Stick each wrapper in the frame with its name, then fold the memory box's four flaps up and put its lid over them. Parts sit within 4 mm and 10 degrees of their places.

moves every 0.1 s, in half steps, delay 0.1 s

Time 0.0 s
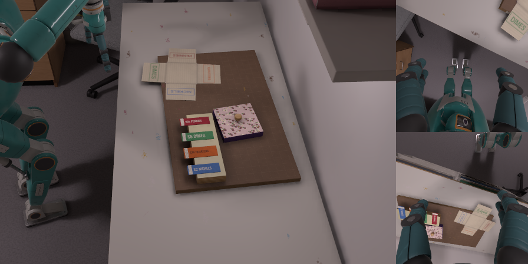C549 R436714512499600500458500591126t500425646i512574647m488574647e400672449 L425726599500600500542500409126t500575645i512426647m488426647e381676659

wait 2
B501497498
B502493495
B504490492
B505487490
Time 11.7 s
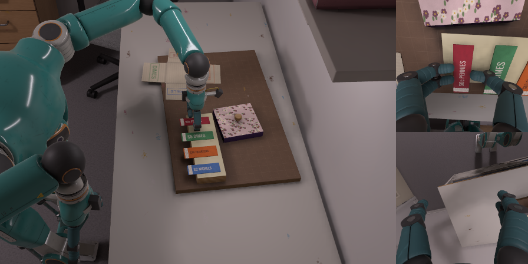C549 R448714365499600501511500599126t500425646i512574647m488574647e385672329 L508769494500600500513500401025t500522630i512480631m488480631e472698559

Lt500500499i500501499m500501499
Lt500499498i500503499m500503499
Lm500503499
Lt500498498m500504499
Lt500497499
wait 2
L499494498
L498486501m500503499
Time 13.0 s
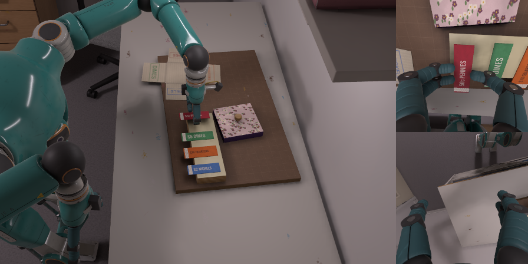C549 R448714364499600501511499599126t500425646i512574647m488574647e385672329 L508763497500600500512500401025t500522630i512480631m488481630e470696560

L491466578500504500500
L490472593500504500500
L488480606500504500500
L486486613500506500500
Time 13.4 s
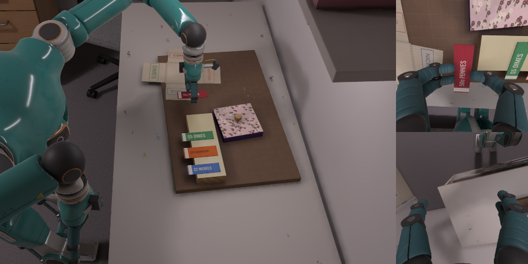C549 R448714365499600501511499599126t500425646i512574647m488574647e385672329 L506756515501600500510500400025t500522630i512480631m488481630e460693572

L486492617501506502500
L489498618501504502500
L488502616500504500500
L486504617500506500500
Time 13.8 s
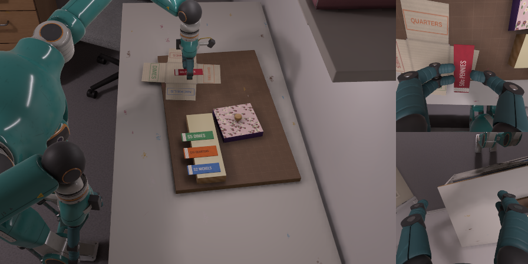C549 R448714365499600501511499599126t500425646i512574647m488574647e385672329 L503754541500600500506500400025t500522630i512480631m488481630e444691584

L486508617502506499500
L488514616502504499500
L488524613500504500500
L488534609501506502500
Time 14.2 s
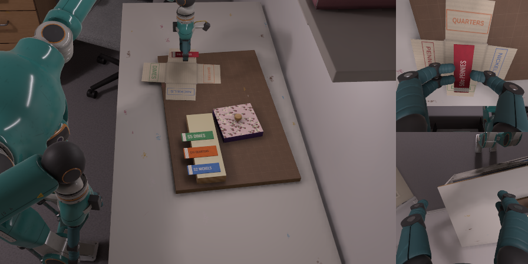C549 R448714365499600501511499599126t500425646i512574647m488574647e385672329 L500757566501600499502499400025t500522630i512480631m488481630e430690590

L490544590
L493550569502502499500
L497550543
L498544523
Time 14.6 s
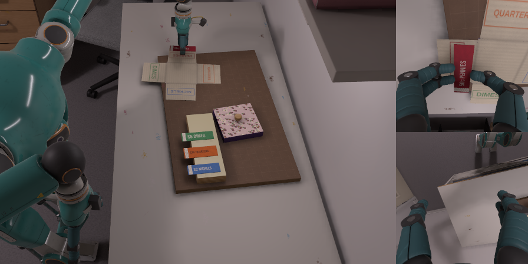C549 R448714365499600501511499599126t500425646i512574647m488574647e385672329 L497767585500600500499500400025t500522630i512480631m488481630e425690592

L498532508500502500500
L498522501
hold
L502504499
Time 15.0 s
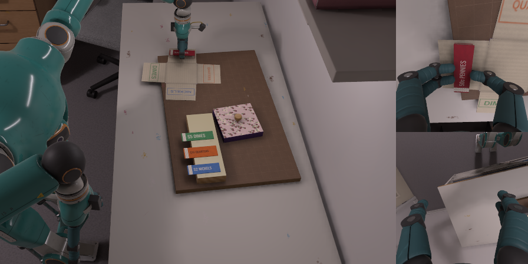C549 R448714365499600501511499599126t500425646i512574647m488574647e385672329 L497773587500600500498500400025t500522630i512480631m488481630e426691592

L502500499
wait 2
L500502500
L501508502
L501512502
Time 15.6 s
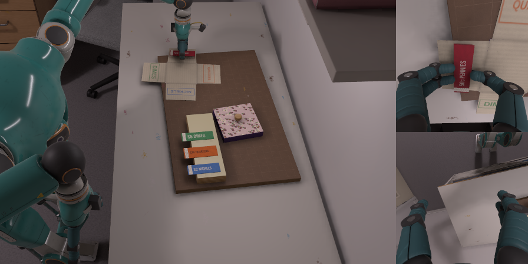C549 R448714365499600501511500599126t500425646i512574647m488574647e385672329 L497773586500600500498500400025t500522630i512480631m488481630e426691592

L500510500
L500508500
L500508500
L500508500
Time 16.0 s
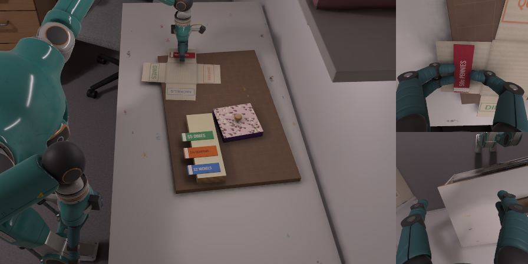C549 R448714365499600501511500599126t500425646i512574647m488574647e385672329 L497776587500600500498500400025t500522630i512480631m488481630e427691592

L500506500
L500500500
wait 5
Lt500498500i500501500m500501500
Lt500499500i500501500m500501500
Lt500502500i500498500m500498500
Lt500503500i500497500m500497500
Lt500504500i500496500m500496500
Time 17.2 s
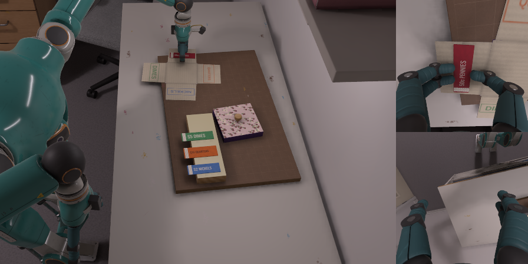C549 R448714365499600501511499599126t500425646i512574647m488574647e385672329 L497776587500600500498500400026t500523630i512480631m488480630e427692592

hold
hold
hold
L500498500
L500492500
